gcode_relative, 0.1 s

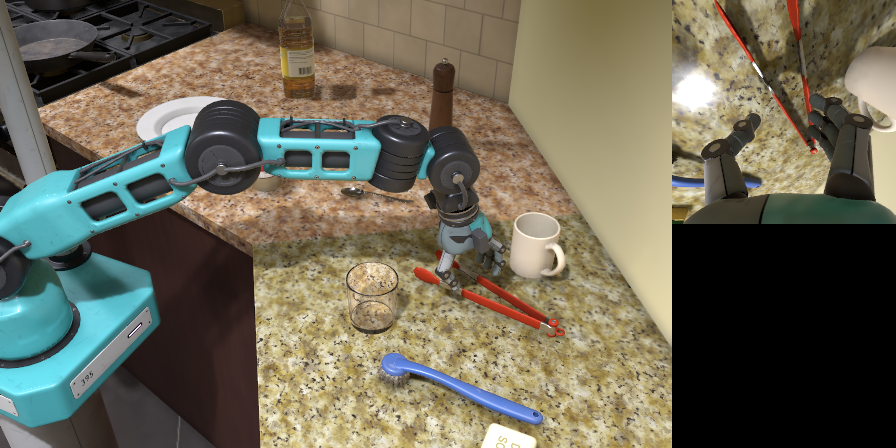R 639 350 63, 17 16 -97, 54 81 23, 50, tips 0 -33 122, 19 32 123, 0 32 123, -19 32 123. Camera 852 -510 808, -37 71 -60, 89 45 -3

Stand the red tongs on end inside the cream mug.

G91 G1 X8.3 Y2.0 Z-1.7 A-2.3 B-2.9 C3.1 S51.3
